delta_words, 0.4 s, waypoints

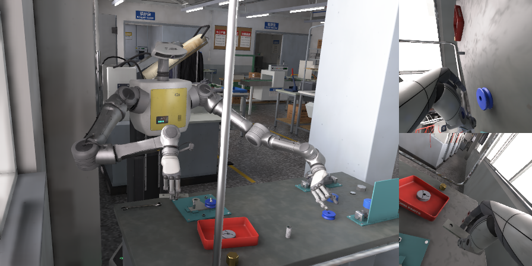R -74 550 1146, 0 100 0, 11 0 -99, 17, tips 16 32 134, 26 65 135, 7 65 136, -11 46 60. L 583 619 1256, 51 64 -57, 72 4 69, 45, tips 12 -9 134, 16 -92 136, 7 -47 80, -11 -44 71. Camera 678, 1 25 97, 100 -4 0

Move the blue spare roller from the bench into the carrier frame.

R right 0 close 15t505521494i499490497m499489495r500499500 L left 4 down 45 away 3 open 1t500500500i500500500m500500500r500500499
